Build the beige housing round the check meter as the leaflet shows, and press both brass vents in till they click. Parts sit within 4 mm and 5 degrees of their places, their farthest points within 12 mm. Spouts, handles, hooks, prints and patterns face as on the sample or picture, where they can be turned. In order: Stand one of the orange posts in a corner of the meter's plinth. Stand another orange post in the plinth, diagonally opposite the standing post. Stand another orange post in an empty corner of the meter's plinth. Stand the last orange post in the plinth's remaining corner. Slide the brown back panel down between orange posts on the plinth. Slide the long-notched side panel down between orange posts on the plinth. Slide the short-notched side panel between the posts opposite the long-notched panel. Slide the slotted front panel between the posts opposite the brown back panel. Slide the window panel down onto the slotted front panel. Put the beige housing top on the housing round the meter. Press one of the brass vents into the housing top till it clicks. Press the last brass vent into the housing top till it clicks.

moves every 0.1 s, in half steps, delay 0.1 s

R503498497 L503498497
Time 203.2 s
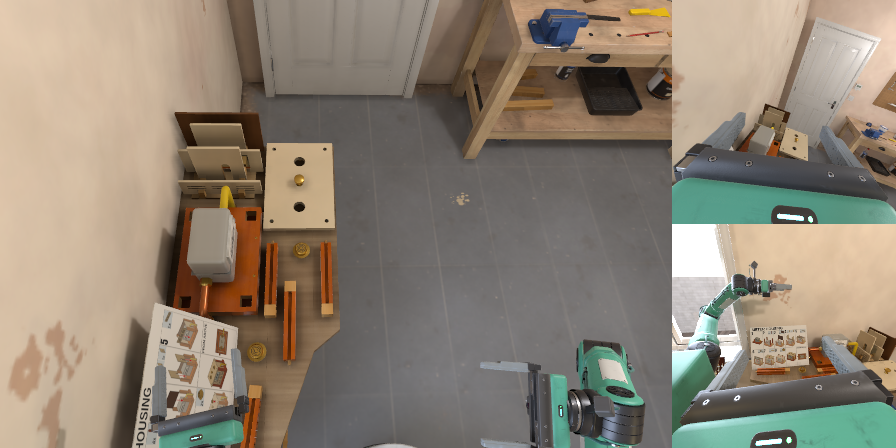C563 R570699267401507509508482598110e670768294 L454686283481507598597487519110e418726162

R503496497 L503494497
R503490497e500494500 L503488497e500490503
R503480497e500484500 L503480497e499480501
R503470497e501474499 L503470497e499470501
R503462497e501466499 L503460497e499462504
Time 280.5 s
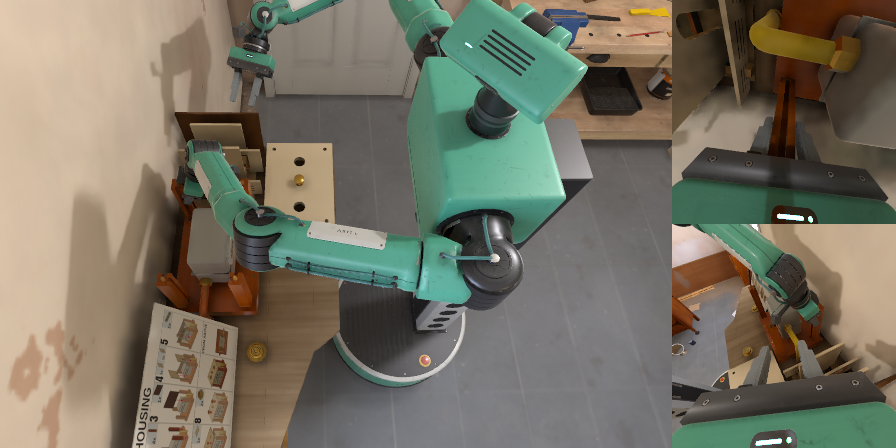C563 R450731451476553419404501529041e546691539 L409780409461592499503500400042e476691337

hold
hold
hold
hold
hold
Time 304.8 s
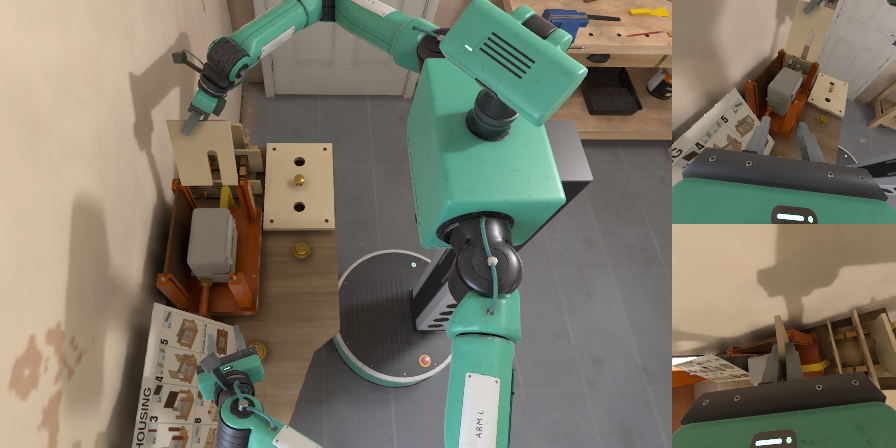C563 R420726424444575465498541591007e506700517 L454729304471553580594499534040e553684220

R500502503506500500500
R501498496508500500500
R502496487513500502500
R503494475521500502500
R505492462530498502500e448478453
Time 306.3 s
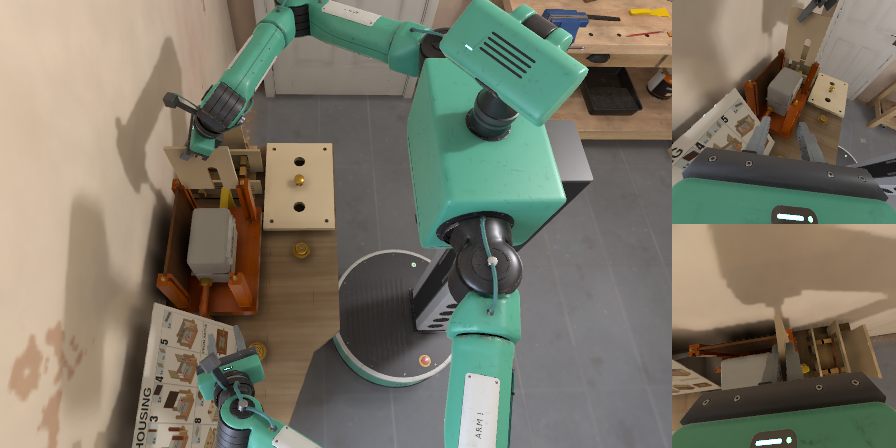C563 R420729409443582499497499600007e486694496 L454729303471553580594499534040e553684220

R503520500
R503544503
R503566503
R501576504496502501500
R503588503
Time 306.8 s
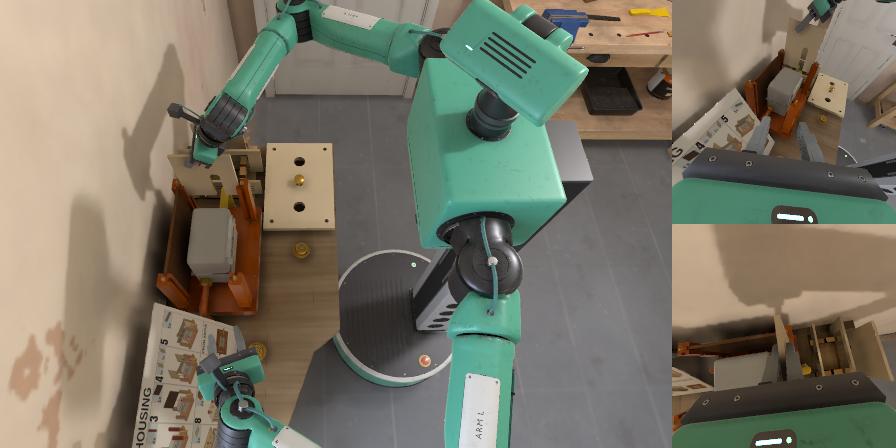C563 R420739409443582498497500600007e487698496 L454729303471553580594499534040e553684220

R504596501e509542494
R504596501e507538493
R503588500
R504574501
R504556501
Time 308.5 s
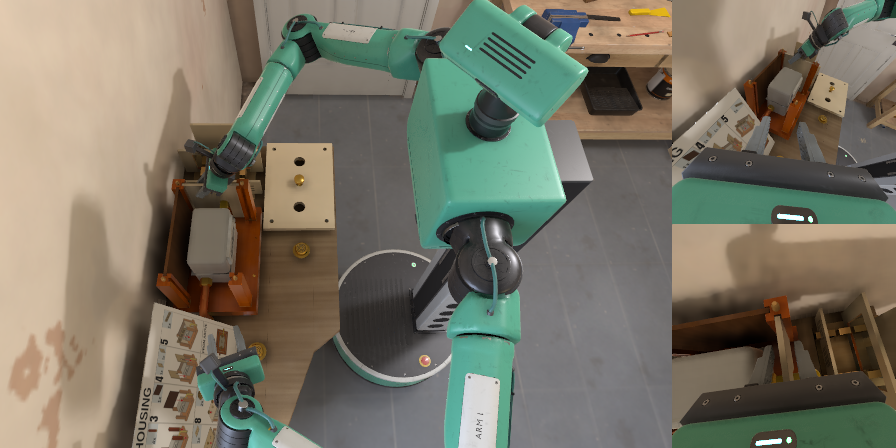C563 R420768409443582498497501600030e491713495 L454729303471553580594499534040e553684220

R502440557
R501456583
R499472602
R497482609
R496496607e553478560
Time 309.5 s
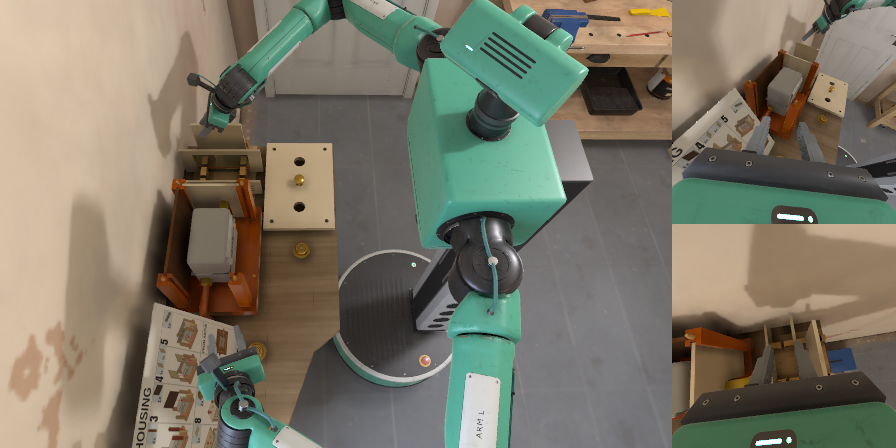C563 R419759453443582498497501600030e513701522 L455729303471553580594499534040e553684220

R501524558
R500516540
R501508518
R503502506
hold
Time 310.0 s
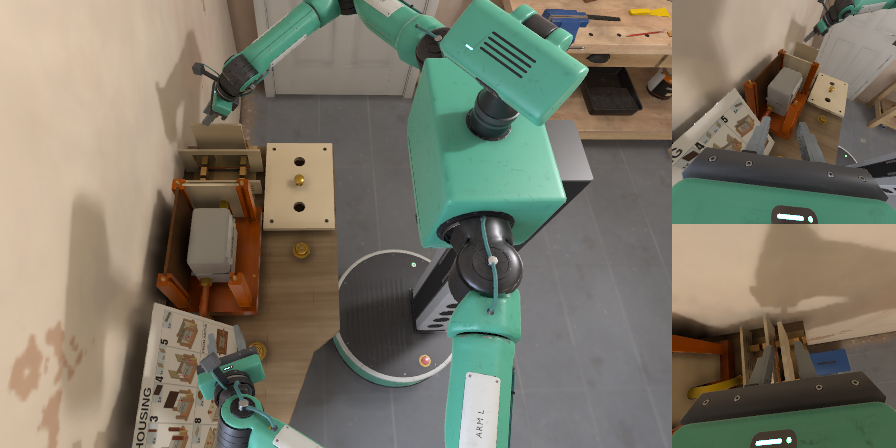C563 R418765467443582498497501600030e520701527 L455729304471553580594499534040e553684220

hold
R496516499
R490534498e485512487
R490546498e482514484
R493544499
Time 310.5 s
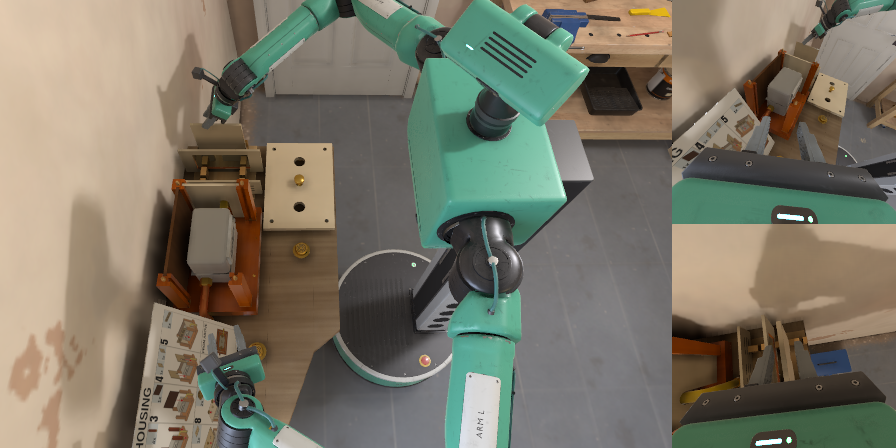C563 R417770466443582498497501600030e518702526 L455729304471553580594499534040e553684220

R496540499
R500532500
R503516500
hold
hold
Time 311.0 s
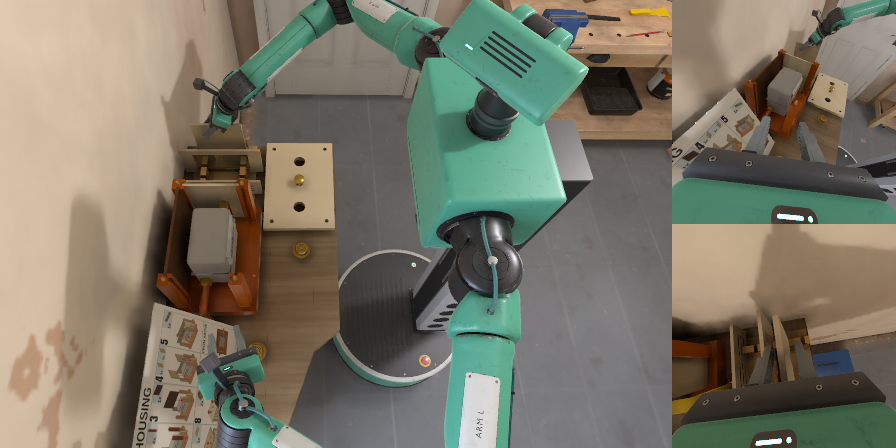C563 R415778466443582498497501600030e517706523 L454729304471553580594499534040e553684220

R501498501500500500470
hold
hold
hold
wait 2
R504478501
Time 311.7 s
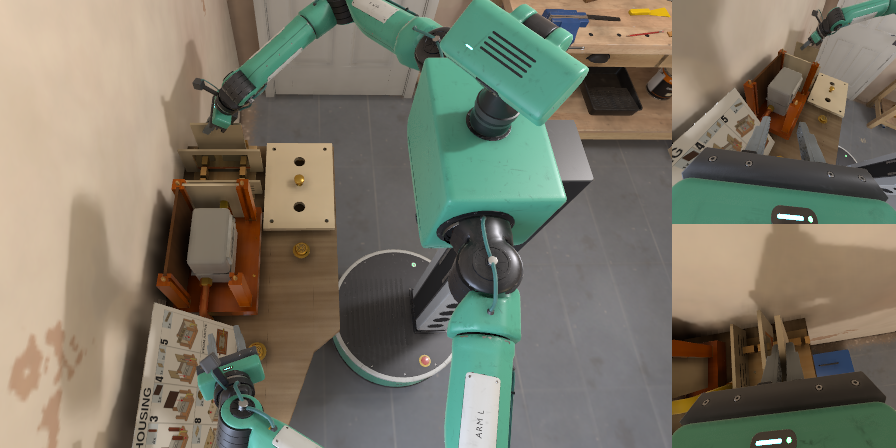C563 R415778466443582498497501600008e517706523 L454729303471553580594499534040e553684220

R507454501
R507430501
R508418500
R510414499e500464508
R509416494
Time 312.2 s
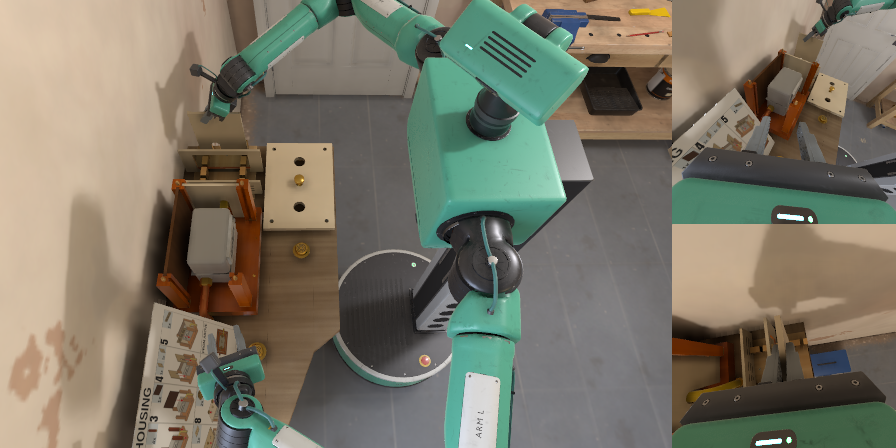C563 R417764466443582498497501600008e518701526 L455729304471553580594499534040e553684220

R506414480499498499500
R505410462497496500500
R505410445497496500500
R506410435496496499500
R506408429494496500500
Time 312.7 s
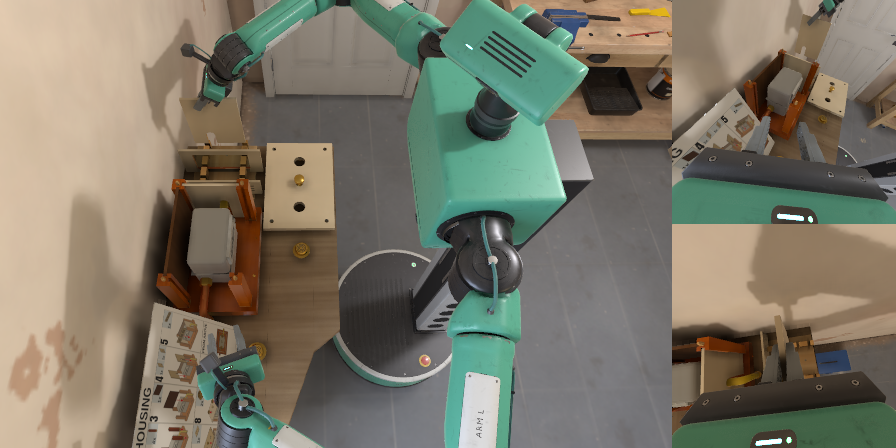C563 R418741457443582495495502600008e516694526 L454729304471553580594499534040e553684220

R505412428494496500500e459472476
R505418419494496500500
R505428414492496500500
R505438405489496500500
R507450398489498500500
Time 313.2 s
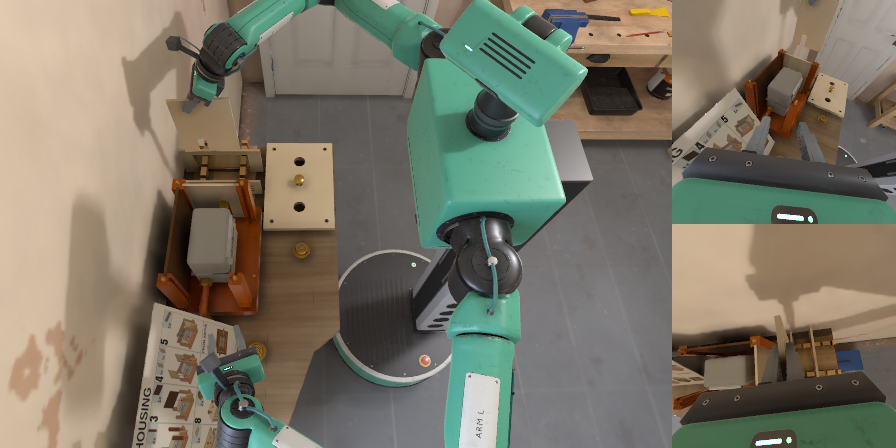C563 R419720436444582488491509599008e505688519 L454729303471553580594499534040e553684220

R507464393486500500500
R507476390486502500500e443498436
R507484387486502500500e444502432
R507490387484500501500e448504430
R508494388483500500500
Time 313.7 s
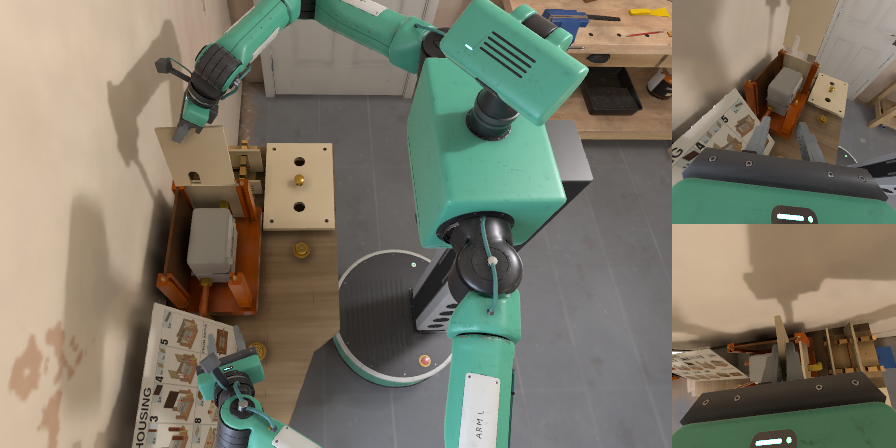C563 R420713407444580478492521598008e490687503 L454729303471553580594499534040e553684220

R508494388483502500500
R508500388484502498500
R507506387486502500500
R505514391487504498500
R507522393489504500500e470516415
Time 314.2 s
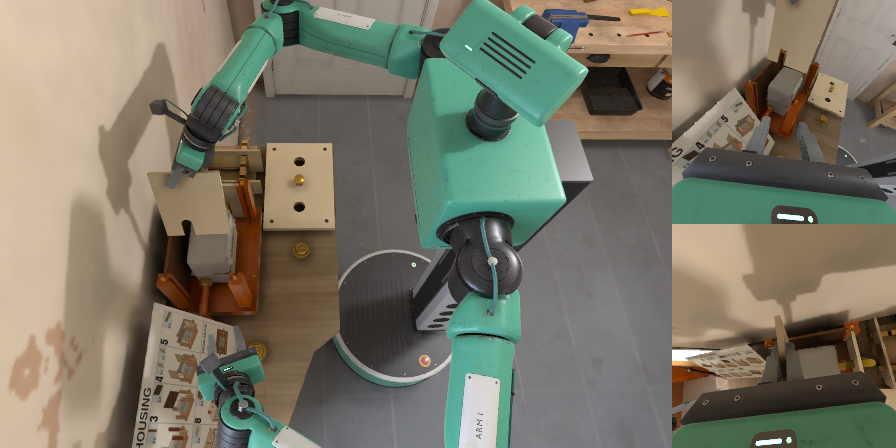C563 R421714376444577469494534594008e479690483 L454729303471553580594499534040e553684220

R505526405490504498500
R505526422493502499500
R505522442494502500500
R505516462
R503508483497500500500
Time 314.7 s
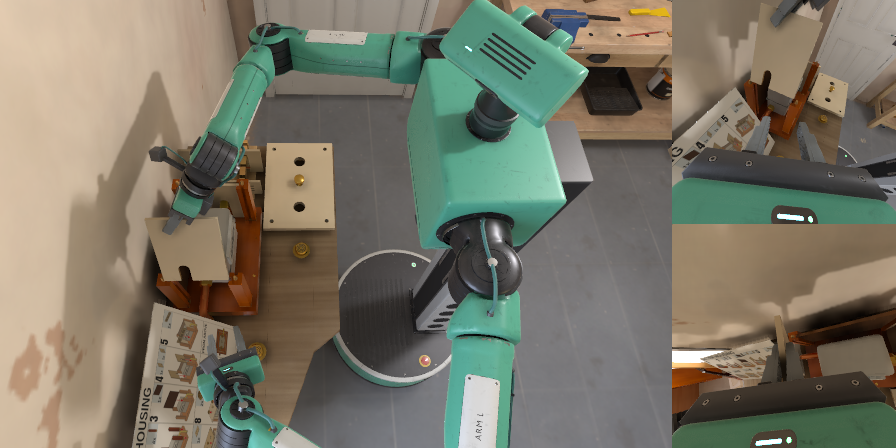C563 R421721354444575465497540592008e473695464 L454729303471553580594499534040e553684220

R503500497499500499500
hold
hold
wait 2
R503506511
R505514520499498499500
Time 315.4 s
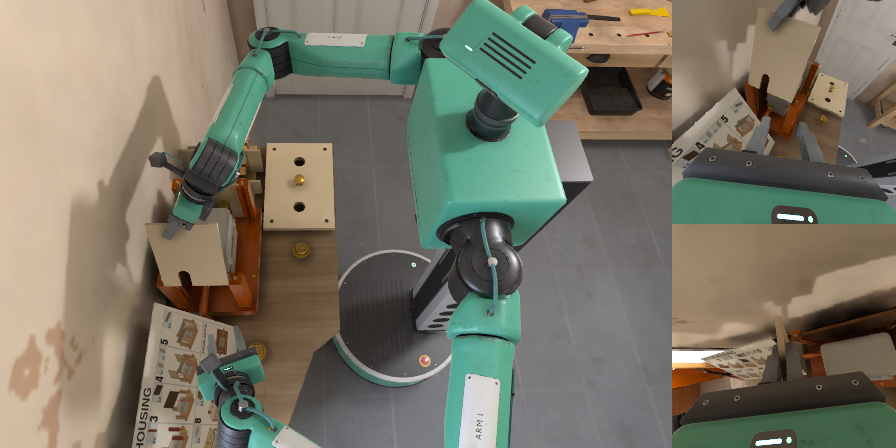C563 R421721353445576465497540591008e473696462 L454729303471553580594499534040e553684220

R505516523
R503514520
R501512516
R501510510
R501506504501500501500
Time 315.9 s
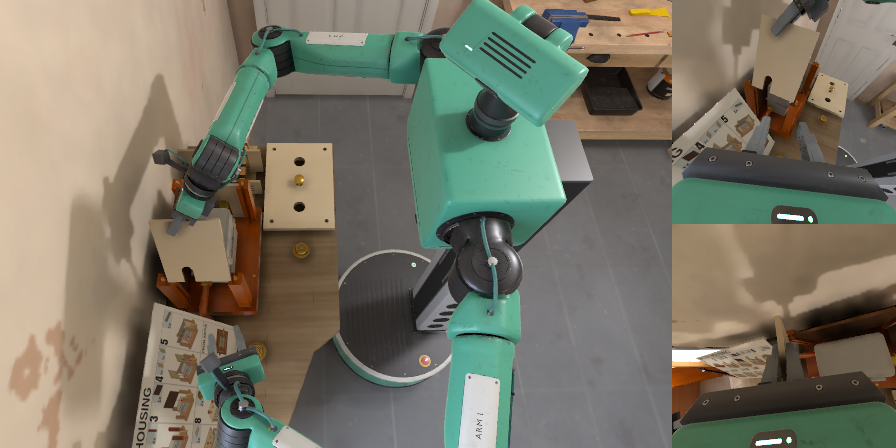C563 R421726357445576464497541591008e474699466 L454729303471553580594499534040e553684220

R500502503504500501500
R500498497508500500500
R502494490514500500500
R503492475521500502500
R505492465528500503500
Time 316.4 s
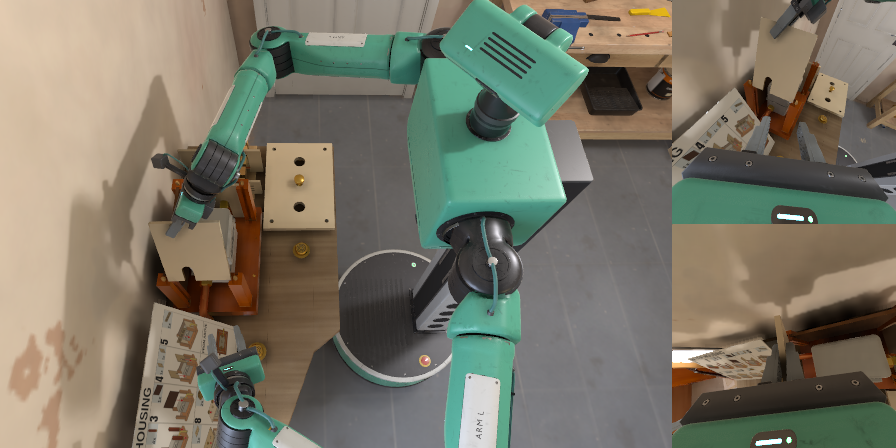C563 R421726356445577469497535593008e473697463 L455729303471553580594499534040e553684220

R508492459532500505500
R508494459531500503500
R507500465527500502500
R506504469523500500500
R504510479517500500500
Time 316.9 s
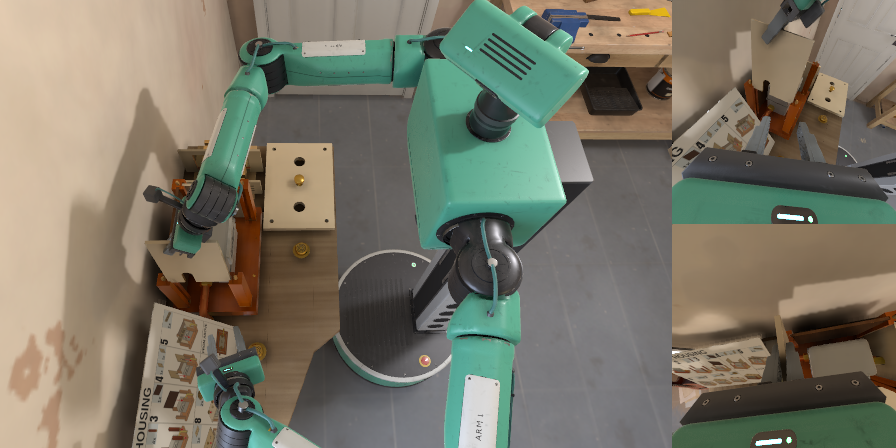C563 R421726346443582491496509600008e470688443 L454729303471553580594499534040e553684220

R504510487508500500500
R504506496
hold
hold
hold
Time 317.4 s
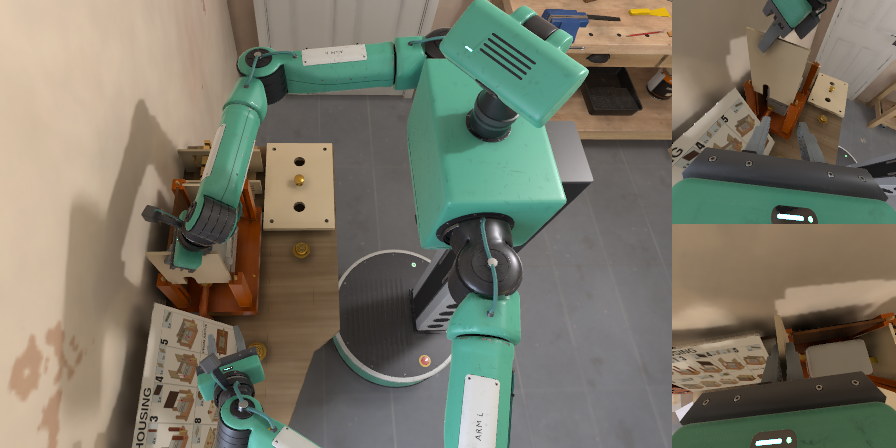C563 R422728342443582498496500600008e470687435 L454729303471553580594499534040e553684220

R501520501
R501544501
R501566501500502500500
R503576503
R504586501
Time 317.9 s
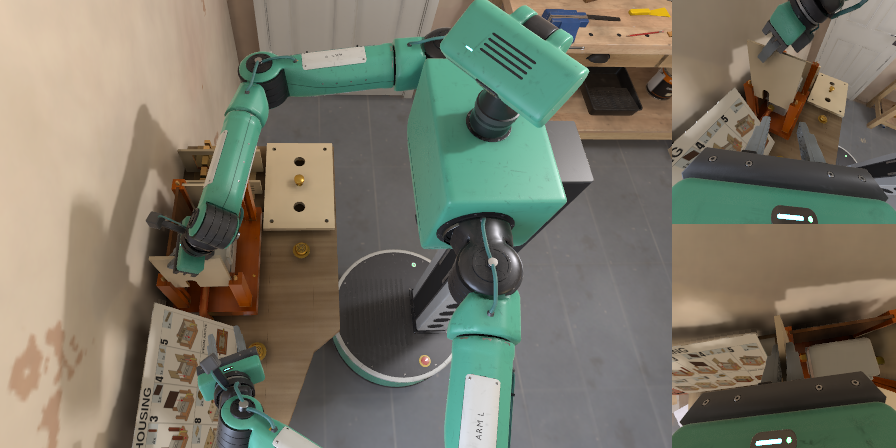C563 R421737342443582498497500600008e471692435 L455729303471553580594499534040e553684220

R503592503e507542490
R503596503
R503590503
R503574503
R504554501
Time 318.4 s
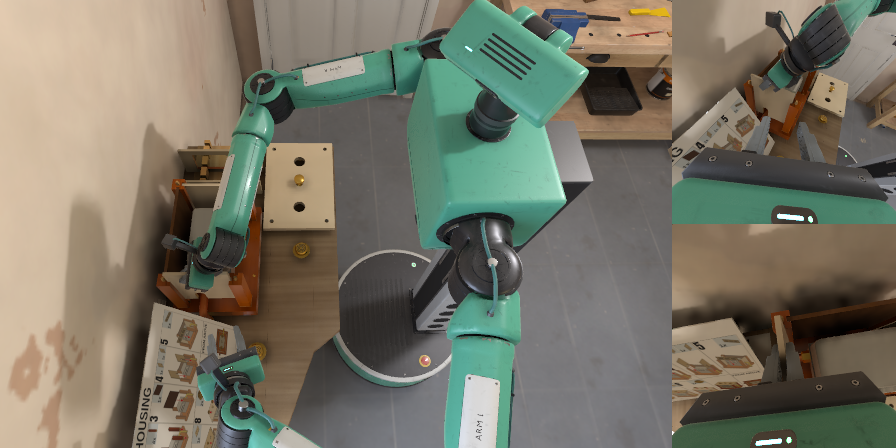C563 R421762342443582498497500600008e473703433 L454729303471553580594499534040e553684220

R503538503
R504528501500500500523
R503514503
hold
hold
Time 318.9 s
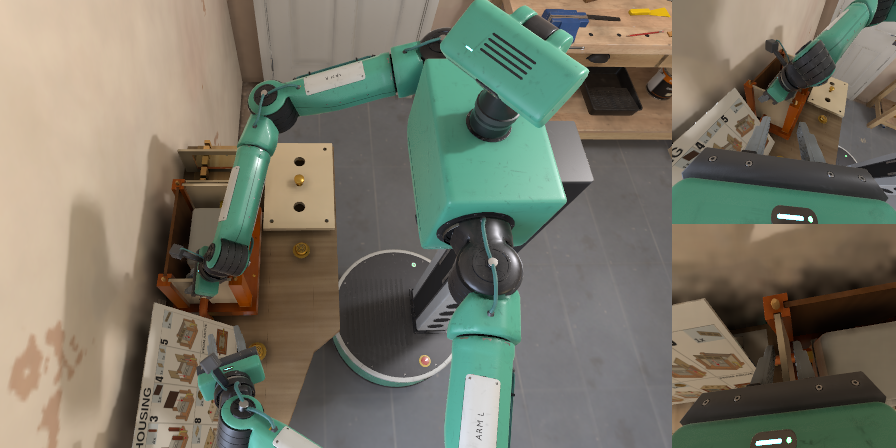C563 R422772342443582498497500600031e474709432 L455729303471553580594499534040e553684220

R503498503
hold
hold
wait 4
R504476504
R506454506
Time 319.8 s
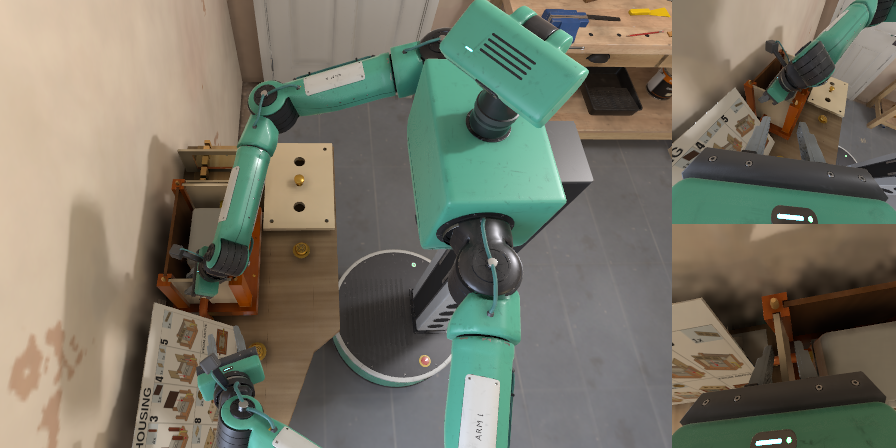C563 R422772342443582498497500600031e474709432 L454729303471553580594499534040e553684220

R506436514499500499500
R505434528500500494495
R505446559502500490500
R505466588502498484500
R503478603500498480500
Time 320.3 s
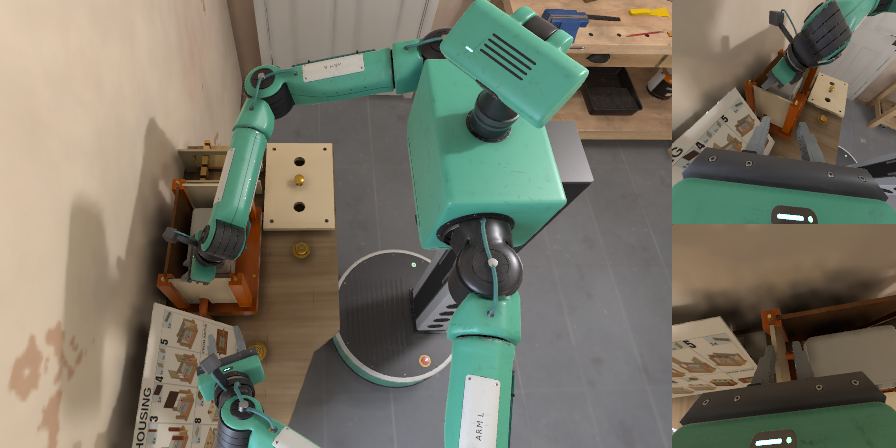C563 R423758348446584499497500600026e472702440 L455729303471553580594499534040e553684220

R502484608500496480500
R503484609500496480500
R505486608500498480500e513484588
R505486608502498482500
R505490608502498482500
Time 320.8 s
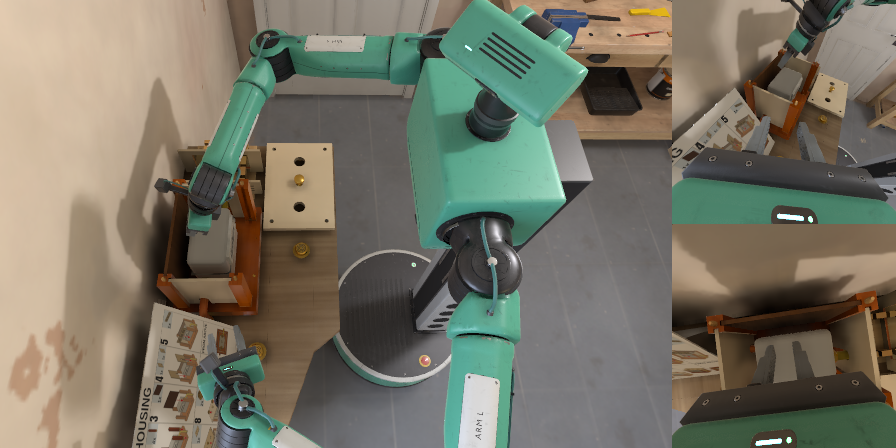C563 R423754376462592497494501600026e474699466 L454729303471553580594499534040e553684220

R503494609502500482500
R503498609502500484500
R502502608502502487500
R503508609500502489500
R503518606500504489500
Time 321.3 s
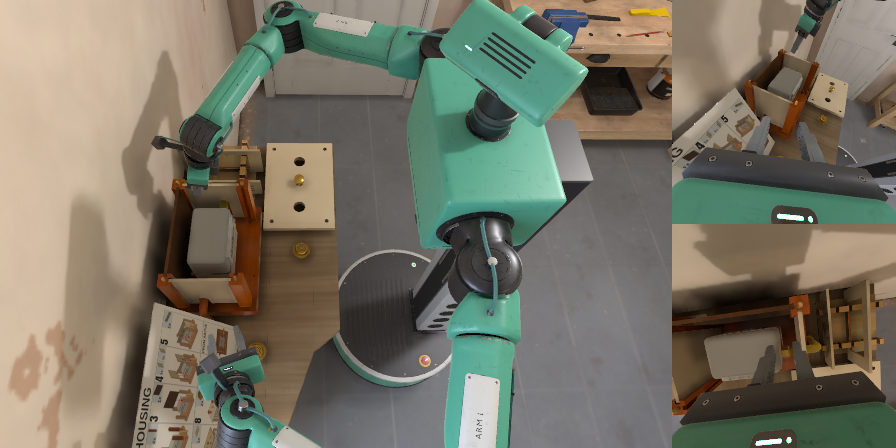C563 R423753404476597498494500600026e482697487 L454729303471553580594499534040e553684220

R502530602500504489500
R500548592500504489500
R503568575500502489500e522520526
R505586557500502489500e514524511
R505594537500500489500e507536496
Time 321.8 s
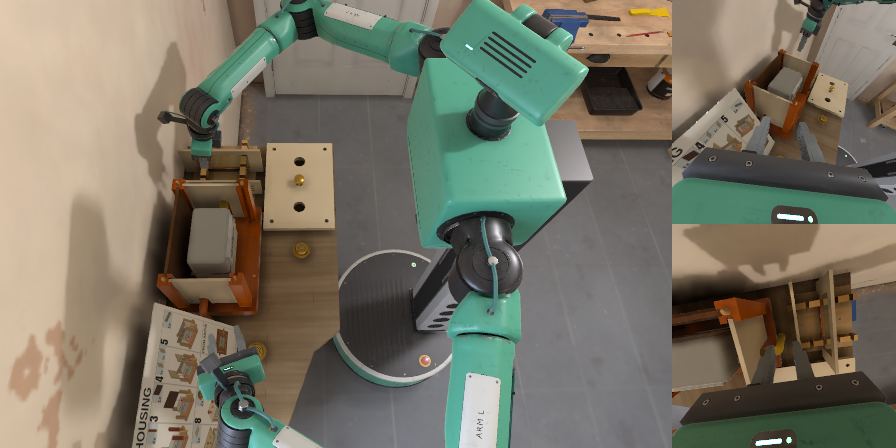C563 R423764428486599499496501600026e491700501 L455729303471553580594499534040e553684220

R504590524502500490500e502538487
R504580516501500493500
R504560510500500494500
R504540507
R503520506
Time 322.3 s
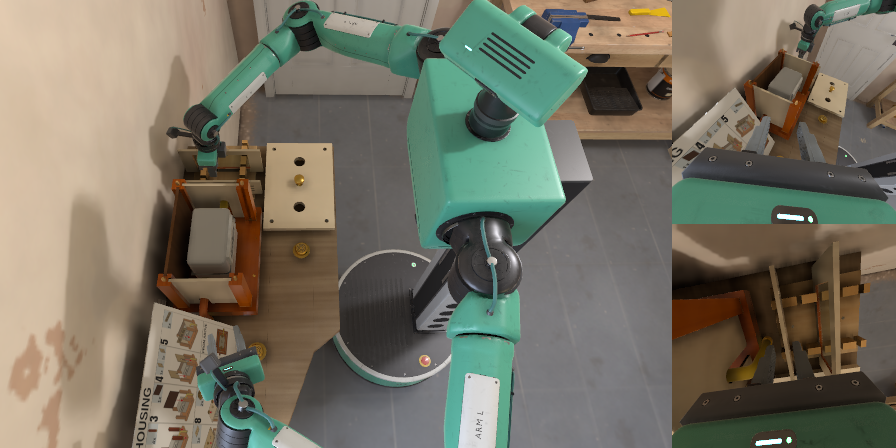C563 R424786435495600499497501600026e492708499 L454729303471553580594499534040e553684220

R503506503500500500500
hold
R501496501
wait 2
R504518501
R503538500
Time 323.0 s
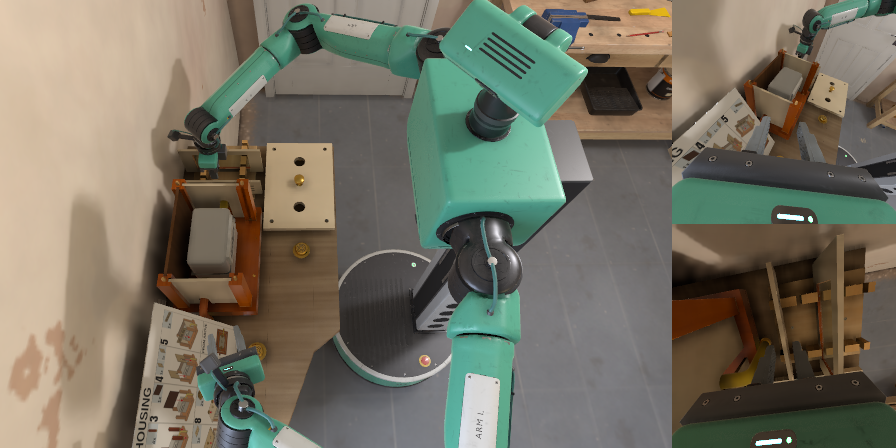C563 R424789435495600499497501600026e492709498 L454729303471553580594499534040e553684220

R503550500
R503550500501500501500
R501542501
R504534501
R503518503
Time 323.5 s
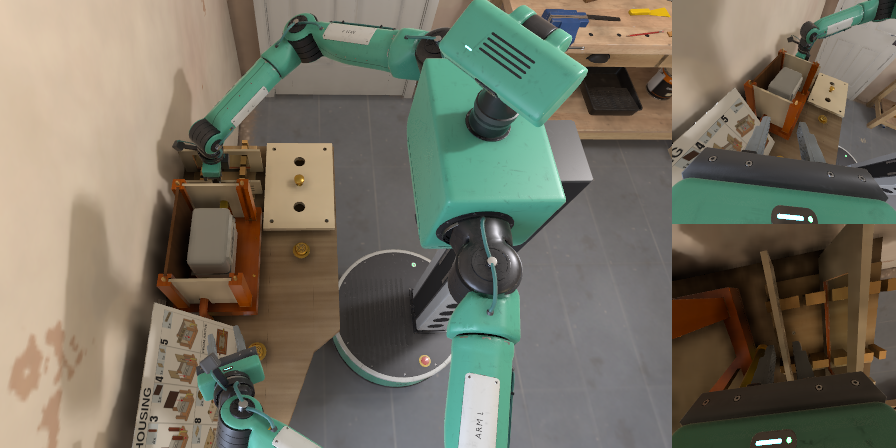C563 R424800435495600500497500600026e492715495 L454729303471553580594499534040e553684220

hold
R501498501
R503498500500502500474
hold
hold
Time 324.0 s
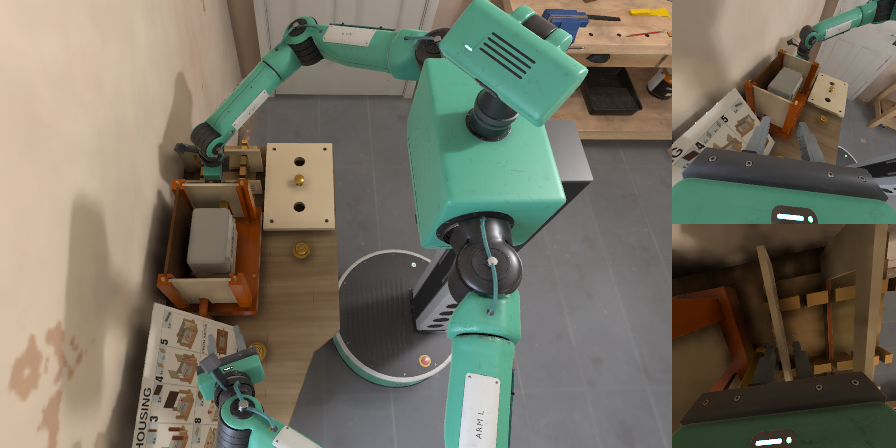C563 R424803435495600500497500600019e492716495 L455729303471553580594499534040e553684220

hold
hold
hold
R503478503
R506456503
R506434503
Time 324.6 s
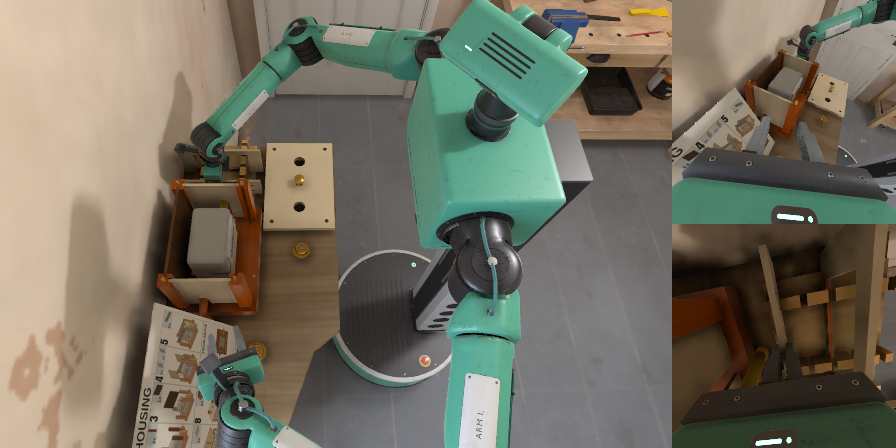C563 R424802435495600500497500600007e492715495 L454729303471553580594499534040e553684220

R508424503
R508418503
R508416500500496500500
R508414503499490501500
R508410506500482503500
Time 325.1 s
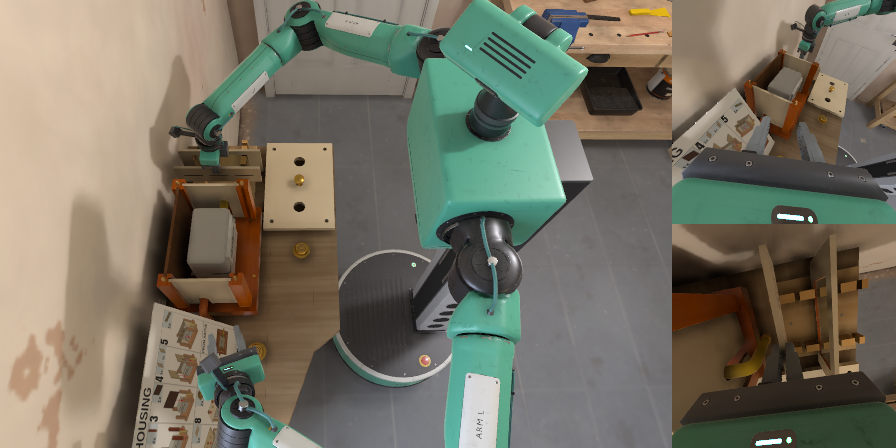C563 R426782435494600500497500600007e493707501 L455729303471553580594499534040e553684220

R511404509501474507500e505454523
R511400509503468509500e507448524
R511400509503464509500
R511406503504464507500
R513416493506464509500
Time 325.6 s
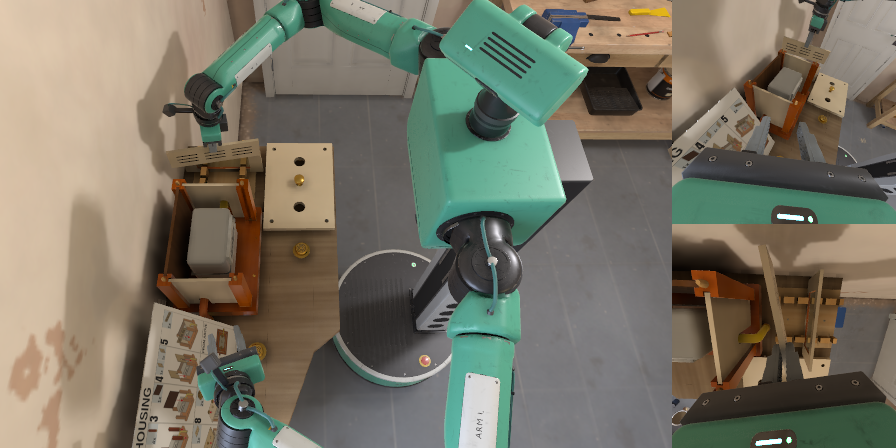C563 R428757437488599499472498596007e495695508 L455729303471553580594499534040e553684220

R514428486506464509500
R516442476504464510500
R517454466506464509500
R519468456506464509500
R519478448506464509500
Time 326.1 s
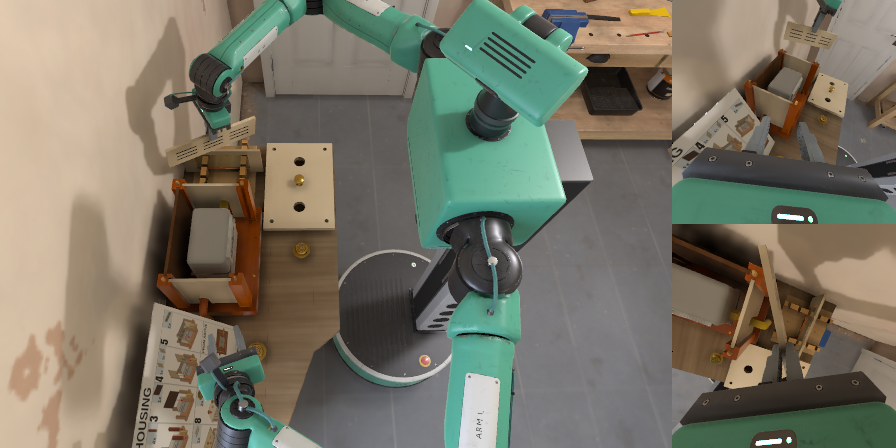C563 R431740432481598499443490581007e495687509 L454729303471553580594499534040e553684220

R519486442506464509500
R520490438506464509500
R522490439506466509500
R522492439507466510500e474488464
R523494438507464510500
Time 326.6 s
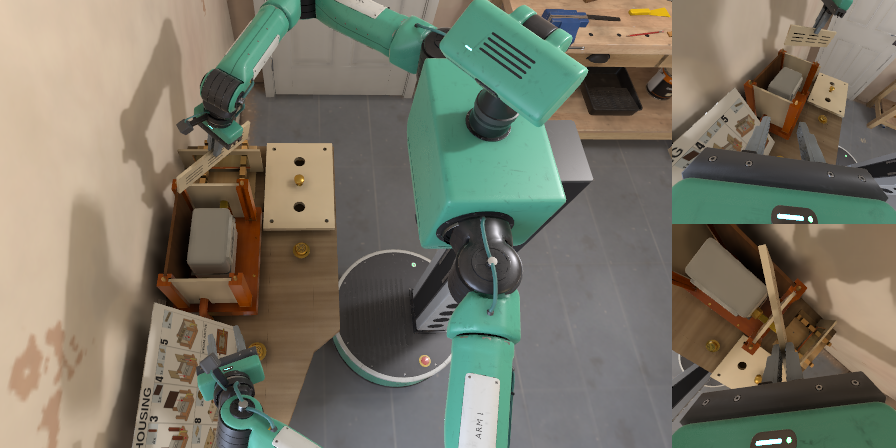C563 R436736416474596497421480558007e490686503 L454729303471553580594499534040e553684220

R526498435508464509500
R529504432508466509500
R530508428510466510500
R535514424510466510500
R536518423510466510500
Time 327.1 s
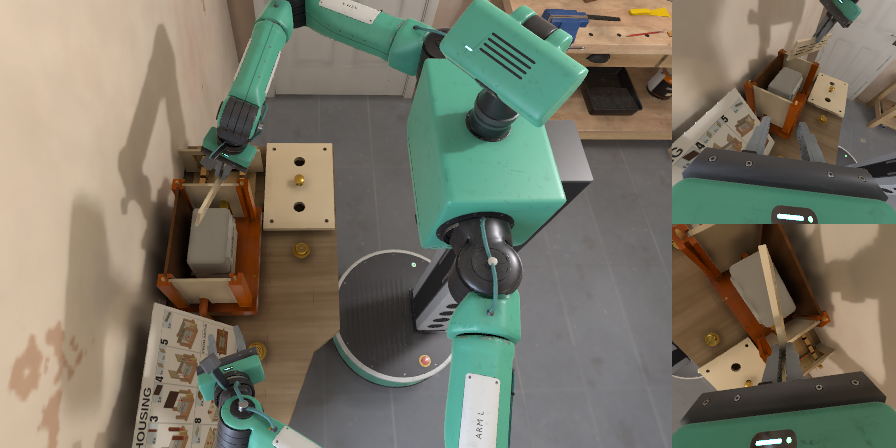C563 R442737398467594495409469528007e483684491 L454729303471553580594499534040e553684220

R533520428510470510500
R532520435508474509500
R527516451507480507500
R522512468504486504500
R511506486503492503500
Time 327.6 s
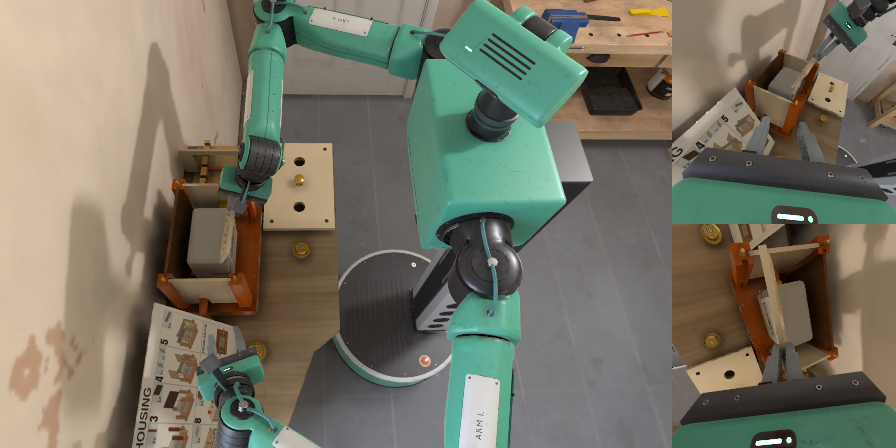C563 R450742380460592494408460501007e476686476 L454729303471553580594499534040e553684220

R506502497
hold
hold
R510506502
R518516499
